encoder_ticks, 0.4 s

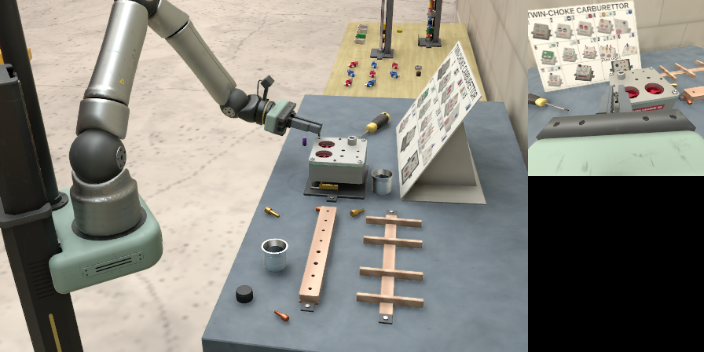R joints -52 39 -35 122 -98 52 -20, 585 13 117, 70 -69 -21, -70 -71 0, 9. Torso joints 478. Base. Camera -150 -1234 746, 37 80 -47, 90 -44 -4
1451,2491,1651,3438,931,2636,1825,9,478,0,0,2048

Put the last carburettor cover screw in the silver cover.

1454,2490,1654,3440,924,2632,1854,0,478,0,0,2048
